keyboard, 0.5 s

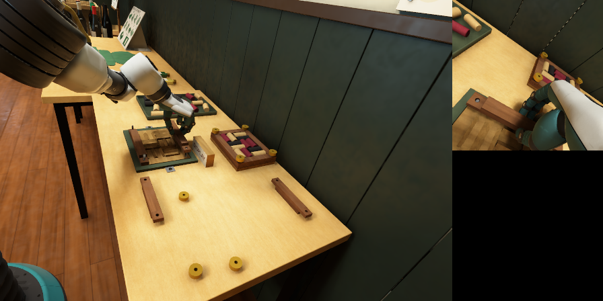R -96 377 680, 0 100 8, 90 -3 43, 18, tips 15 28 124, 24 60 126, 7 61 125, -10 43 56, -22 41 51. Base. Camera 430, 8 53 84, 99 -15 0

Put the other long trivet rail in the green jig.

> d3 f17 w2 x15
